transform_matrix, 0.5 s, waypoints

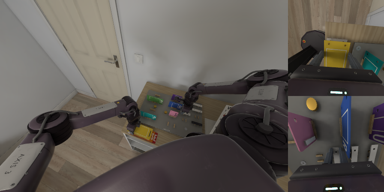R 344 -505 28, 0 0 -100, 69 -72 0, 19. L 381 -87 63, 1 0 -100, 68 -73 1, 79. Base. Head -26 52. Camera 124 -37 754, 56 -27 -79, -44 -90 0
right matrix: 0.719 0.695 0.001 0.344 0.695 -0.719 0.001 -0.505 0.001 0.000 -1.000 0.028; gripper: 0.019
left matrix: 0.729 0.684 0.006 0.381 0.684 -0.729 -0.002 -0.087 0.003 0.006 -1.000 0.063; gripper: 0.079
base: 0.000 0.000 0.000
head: -0.450 0.899

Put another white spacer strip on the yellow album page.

right matrix: 0.719 0.695 -0.003 0.343 0.695 -0.719 0.003 -0.505 0.000 -0.004 -1.000 0.027; gripper: 0.000
left matrix: 0.723 0.691 0.008 0.381 0.691 -0.723 -0.008 -0.087 0.001 0.011 -1.000 0.027; gripper: 0.069
